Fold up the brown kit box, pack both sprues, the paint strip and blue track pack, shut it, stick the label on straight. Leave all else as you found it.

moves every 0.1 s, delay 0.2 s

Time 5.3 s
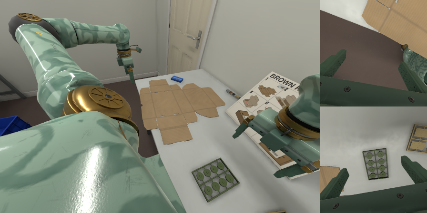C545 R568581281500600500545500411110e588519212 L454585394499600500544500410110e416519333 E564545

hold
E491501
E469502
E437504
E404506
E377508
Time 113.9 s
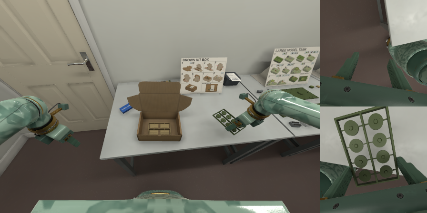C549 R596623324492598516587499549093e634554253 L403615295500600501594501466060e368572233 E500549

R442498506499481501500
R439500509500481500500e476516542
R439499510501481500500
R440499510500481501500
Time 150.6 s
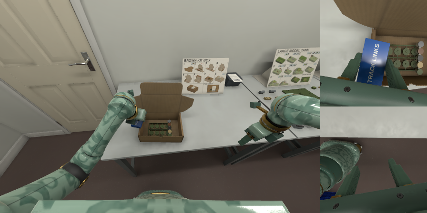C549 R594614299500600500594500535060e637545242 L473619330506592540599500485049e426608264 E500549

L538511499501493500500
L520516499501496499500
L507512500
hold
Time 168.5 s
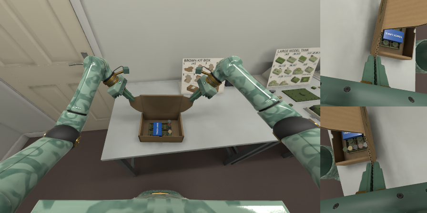C549 R540603350449586500500500600002e600574288 L462604350552586500500500400002e417587287 E500549

R500500499500500500506 L500500499500500500506
R500500498500503500500 L500500498500497500500
R499500496500509500500 L500500496500492500500
R499500493500516500500 L501500493501485500500
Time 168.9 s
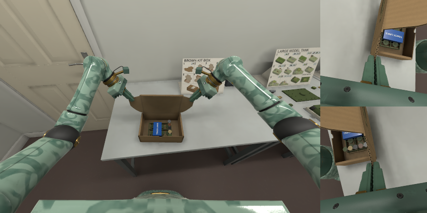C549 R540603350449586501501500600002e600574287 L462604350552586501501500400002e417587287 E500549

R498500489501522501500 L502500489501478500500
R496500486502527501500e516511479 L504501486502473499500e496522476
R495500485502530501500 L506501485502470499500e500524475
R493501485502531501500 L508502485502469499500e503521477
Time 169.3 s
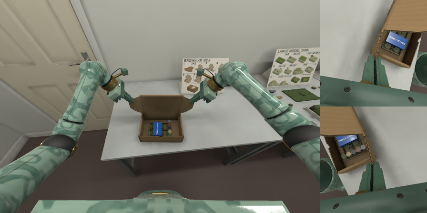C549 R539603347450586513522499597002e606576282 L463604347550586513522501403002e414592281 E500549

R491501486502532502500 L509502486502469499500e507518479
R490501488502531502500 L511502487501469498500e513516483
R489501489501531502500 L512502489501469498500e518515486
R487501491501530503500 L513503491502470498500e523514489
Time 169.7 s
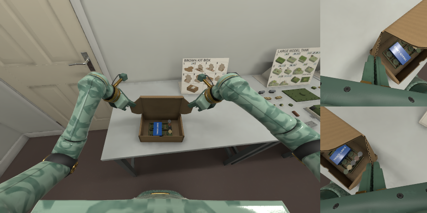C549 R537604340464584541570495572003e610580275 L465604340537584541570505428002e415602271 E500549

R487501492502529503500 L514503492502471497500e528513490
R487501493503528503500 L514503492502473497500
R487502494504527503500 L514503493503474497500
R487502494505524503500 L513504493505476497500
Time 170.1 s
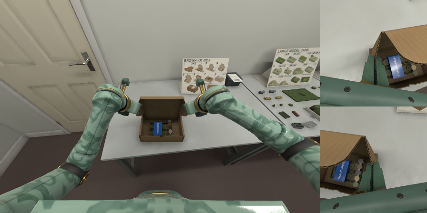C549 R532604336484581556595497532002e604584277 L470604336516581557595503468002e425608265 E500549

R488503493507521504500 L512505492507480497500
R491506491510514503500 L509508490510487497500
R495508488513507502500 L505511487513493498500
R496510486515502501500 L502513486514498499500e462501486
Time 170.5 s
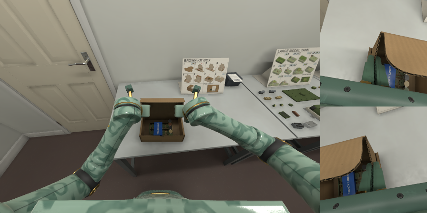C549 R528606334502575566600500497002e592591279 L474606333498574567600500504002e436612260 E500549

R498512486517500500500 L501515486516501500500
R498513487518499500500 L500517487517501500500
R498514487518499500500 L500519487517501500500
R499515488517499499500 L501519488516501500500
